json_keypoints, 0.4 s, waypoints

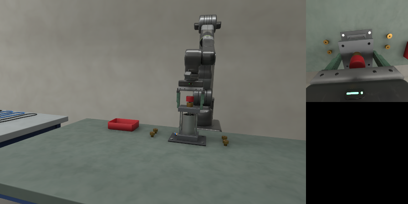R 418 -45 162, 0 0 -100, 1 -100 0, 96. Base. Camera 1301 32 300, -95 -28 -14, -28 96 3
{"arm": {"points": [418.8, -44.3, 282.3, 418.0, 13.3, 162.2, 418.8, -102.3, 162.4]}, "base": [0.0, 0.0, 0.000]}

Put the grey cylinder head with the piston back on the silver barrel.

{"arm": {"points": [418.7, -44.6, 272.3, 417.4, 8.3, 152.3, 419.5, -97.3, 152.2]}, "base": [-0.2, -0.1, 0.000]}
